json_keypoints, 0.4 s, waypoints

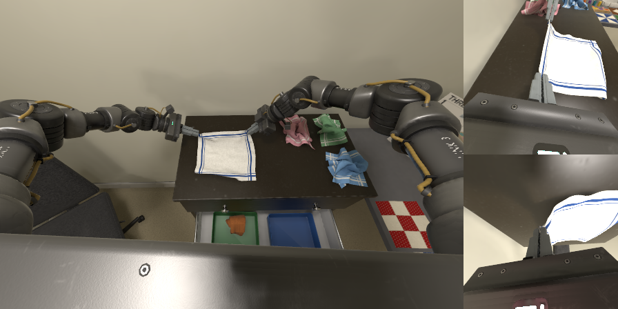R 632 -58 456, 8 57 -82, -99 -6 -13, 2. L 618 183 448, 12 -85 -51, -99 -6 -13, 2. Base. Camera 121 3 1052, 54 2 -84, 4 -100 0
{"right": {"points": [623.1, -126.6, 554.5, 643.0, -57.8, 457.6, 621.5, -59.1, 454.7]}, "left": {"points": [603.5, 285.4, 508.9, 607.3, 182.4, 446.6, 628.8, 183.7, 449.4]}, "base": [0.0, 0.0, 0.000]}

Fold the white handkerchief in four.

{"right": {"points": [661.9, -124.6, 530.5, 683.9, -55.6, 434.3, 664.2, -56.7, 431.1]}, "left": {"points": [642.5, 286.2, 486.4, 649.9, 184.7, 422.1, 669.7, 186.0, 425.4]}, "base": [0.1, 0.0, 0.000]}
